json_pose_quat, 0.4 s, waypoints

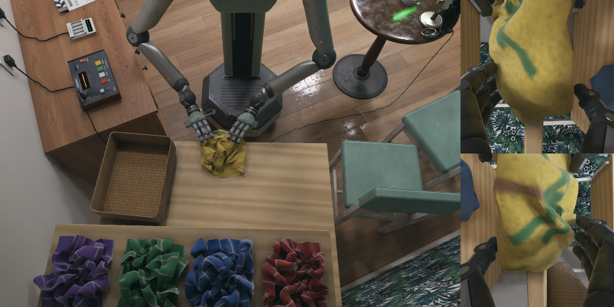R 612 -153 732, 90 42 -7, 6 3 100, 101, tips 0 -59 145, 23 59 147, 0 59 147, -23 59 147. L 614 -29 725, 90 -43 -10, -9 4 -100, 101, tips 0 60 145, 23 -59 147, 0 -59 147, -23 -59 147. Base. Camera 1183 -5 2008, -38 -3 -93, -2 100 -3
{"right": {"position": [0.612, -0.153, 0.732], "rotation": [0.366, 0.392, 0.618, 0.574], "gripper": 0.101, "thumb": [0.000, -0.059, 0.145], "index": [0.023, 0.059, 0.147], "middle": [0.000, 0.059, 0.147], "ring": [-0.023, 0.059, 0.147]}, "left": {"position": [0.614, -0.029, 0.725], "rotation": [0.360, -0.395, 0.626, -0.568], "gripper": 0.101, "thumb": [0.000, 0.060, 0.145], "index": [0.023, -0.059, 0.147], "middle": [0.000, -0.059, 0.147], "ring": [-0.023, -0.059, 0.147]}, "base": [0.000, 0.000, 0.000]}

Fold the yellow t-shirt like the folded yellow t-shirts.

{"right": {"position": [0.612, -0.154, 0.734], "gripper": 0.092, "thumb": [0.000, -0.056, 0.145], "index": [0.023, 0.052, 0.147], "middle": [0.000, 0.053, 0.147], "ring": [-0.023, 0.053, 0.147]}, "left": {"position": [0.613, -0.029, 0.728], "gripper": 0.092, "thumb": [0.000, 0.056, 0.145], "index": [0.023, -0.053, 0.147], "middle": [0.000, -0.052, 0.147], "ring": [-0.023, -0.052, 0.147]}}
